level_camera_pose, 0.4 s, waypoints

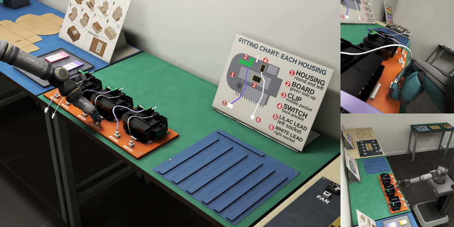R -281 1050 1565, 33 92 19, 58 -4 -81, 1, tips 16 28 91, 15 47 92, 6 38 53. Base. Camera 1079, -1 55 84, 100 1 0
R430763641533592519558496419001t500500500i500500500m500500500 B500500500

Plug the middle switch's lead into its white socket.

R430764641534592518557495418000t502516491i503485490
